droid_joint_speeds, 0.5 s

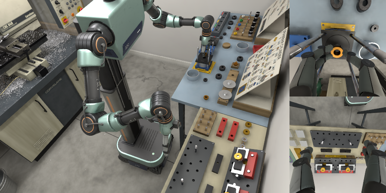R joints 7 41 118 46 -111 -70, 438 -361 1097, 12 2 -99, 0 100 2, 126, tips 0 -75 146, 12 74 147, -12 74 147. L joints -1 39 98 39 -95 89, 417 431 962, 0 0 -100, -10 -99 0, 23, tips 0 20 145, 12 -20 146, -12 -20 147. Torso joints 892. Base. Camera 607 -760 1866, -37 57 -74, 91 39 -15

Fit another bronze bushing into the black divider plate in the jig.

[0.00, 0.00, 0.00, 0.00, 0.00, 0.00, 0.00, 0.000, 0.000, 0.000, 0.000, 0.000, 0.000, 0.000, 0.000, 0.000, 0.00, -0.08, -0.10, -0.09, 0.07, -0.07, 0.94, 0.000, 0.000, 0.000, 0.000, 0.000, 0.000, 0.000, 0.000, 0.000, 0.000, 0.000, 0.000, 0.000]
